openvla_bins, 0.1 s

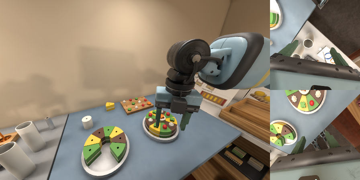R 115 111 297, -1 91 42, 98 10 -19, 67. L -363 182 143, 1 91 42, -62 33 -71, 110. Base. Head -16 25. Camera 419, 0 -91 -42

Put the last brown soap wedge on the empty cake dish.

128 128 128 128 128 128 155 128 128 128 128 128 128 255 129 126 129 128 128
